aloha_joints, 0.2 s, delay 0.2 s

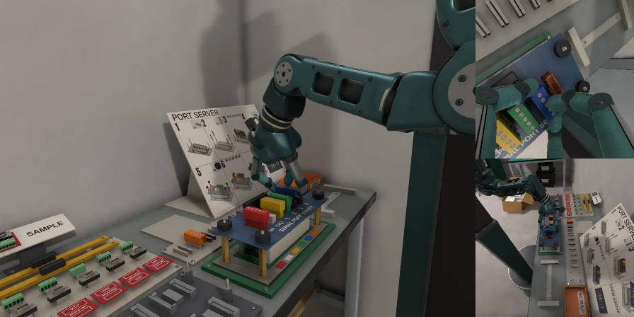R joints 75 -19 122 4 -70 123, 87 -276 121, -43 -26 -87, -83 50 26, 27, tips 0 -31 152, -1 0 139, -29 16 152. Torso joints 813. Base. Camera 415 270 320, -35 -91 -22, -93 37 -3
[1.313, -0.328, 2.131, 0.069, -1.214, 2.146, 0.18, 0.000, -0.031, 0.152, -0.001, 0.000, 0.139, -0.029, 0.016, 0.152, 0.813, 0.000, 0.000, 0.000]

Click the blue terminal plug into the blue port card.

[1.315, -0.326, 2.067, 0.073, -1.154, 2.140, 0.08, 0.000, -0.004, 0.140, -0.001, 0.000, 0.139, 0.005, -0.003, 0.133, 0.812, 0.000, 0.000, 0.000]
